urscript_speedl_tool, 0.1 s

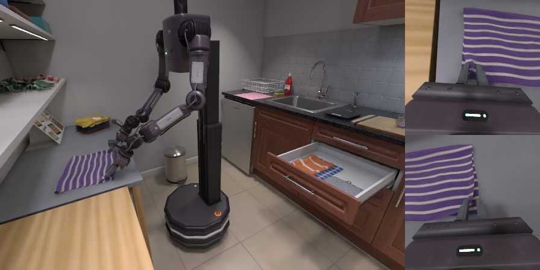R -586 542 1108, -65 70 -27, -35 4 94, 18. L -478 542 821, -67 71 -23, -35 -3 94, 17. Base. Camera 1356, -1 39 92, 100 2 0

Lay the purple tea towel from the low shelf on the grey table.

speedl(in_tool([0.002, 0.021, -0.003, 0.00, 0.00, 0.00]), a=5) # right
rq_move(176) # right
speedl(in_tool([0.000, -0.021, -0.006, 0.00, 0.00, 0.00]), a=5) # left
rq_move(176) # left
set_base([0.000, 0.000, 0.00])
